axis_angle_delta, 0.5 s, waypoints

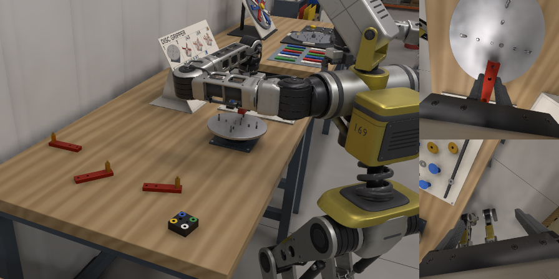R 378 -189 162, 0 0 -100, 0 -100 0, 110. L 401 163 96, 0 0 -100, 70 71 0, 24. Base. Camera -810 827 662, 81 -36 -45, -38 -92 5

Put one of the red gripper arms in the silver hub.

right position: 0.0 0.0 0.0
left position: 0.0 0.0 -1.2; rotation: -0.43 0.71 -0.56 0.1; gripper: 0.0
base: 0.0 0.0 0.0
